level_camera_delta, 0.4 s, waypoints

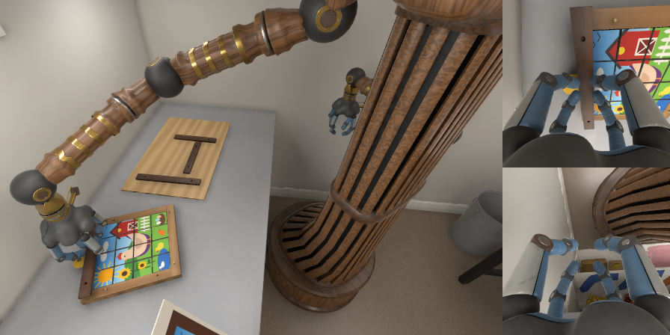R 477 761 1076, 0 100 0, -83 0 -55, 50, tips 0 -35 178, 35 0 179, 0 35 179, -35 0 179. L -489 724 378, 1 100 1, 50 -1 86, 29, tips 0 25 176, 25 -6 176, 5 -24 175, -25 6 176. Base. Camera 785, 1 70 71, 100 -2 0

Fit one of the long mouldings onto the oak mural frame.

R500501501500500500499t500500500i500500500m500500500r500500500 L498501499500501501485t500493496i487505493m496511494r511494494 B500500500
